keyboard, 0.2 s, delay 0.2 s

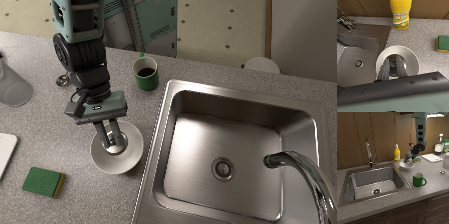R -153 461 101, 13 74 -66, -98 0 -19, 19. Camera 753, -3 93 36, 100 3 0

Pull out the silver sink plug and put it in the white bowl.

> x18
